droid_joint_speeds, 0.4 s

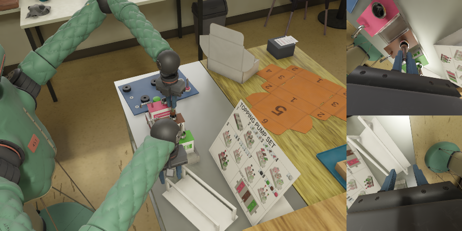R joints 120 61 -108 121 -74 90 -42, 640 -300 201, 0 0 -100, -99 -17 0, 46. L joints 120 34 -110 109 112 -80 122, 702 62 203, 0 0 -100, 79 -61 0, 12. Torso joints 520. Camera 597 -959 1082, 8 73 -68, 99 -16 -6

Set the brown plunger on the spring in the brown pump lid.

[0.00, 0.00, 0.00, 0.00, 0.00, 0.00, 0.00, 0.58, 0.00, 0.01, 0.00, 0.00, 0.00, 0.00, -0.01, 0.93, 0.000]
